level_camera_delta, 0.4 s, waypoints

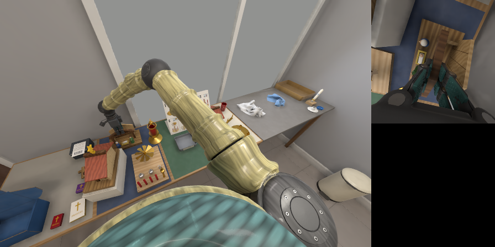R -492 706 607, -1 100 0, -42 -1 91, 16. Base. Camera 826, 0 72 70, 100 0 0

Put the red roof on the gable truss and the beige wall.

R501494499500500500516 B500500500
